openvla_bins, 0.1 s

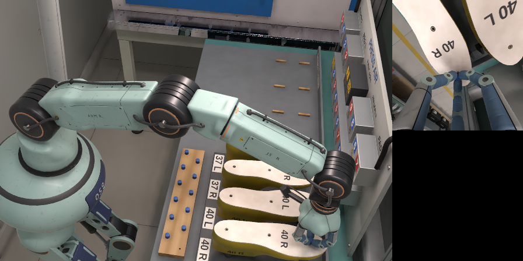R 272 257 1074, 0 68 74, 94 -26 24, 7, tips 0 -10 146, 10 6 146, -11 7 146. Base. Camera 1137, 0 -68 -74

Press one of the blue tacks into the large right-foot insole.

128 130 130 128 128 128 0 128 128 128 128 128 128 128 128 128 128 128 128
